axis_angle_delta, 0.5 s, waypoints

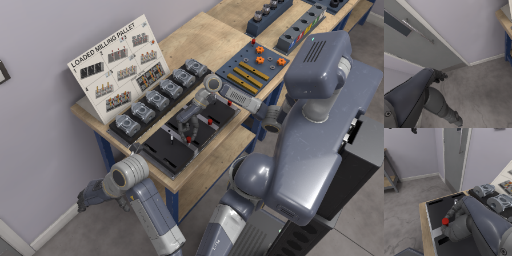R 418 1 66, -40 42 -81, 72 70 1, 6, tips 15 31 124, 16 59 125, 7 45 63, -10 43 56, -22 41 51. L 403 439 271, -13 7 -99, -93 -35 10, 96, tips 15 12 123, 21 -106 124, 4 -106 125, -13 -107 122, -28 -104 102. Base. Camera -4 662 1215, 31 -50 -81, -83 -56 3

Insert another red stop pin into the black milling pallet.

right position: 0.0 0.0 -0.7; rotation: -0.78 0.62 -0.02 0.1; gripper: 0.0; thumb: 0.1 1.7 -0.5; index: 0.3 -1.6 -0.6; middle: 0.0 -0.1 0.1; ring: 0.0 -0.1 0.0; little: 0.1 0.0 0.0
left position: 0.0 0.0 0.0; rotation: 0.22 -0.72 0.65 0.4
base: 0.0 0.0 0.0
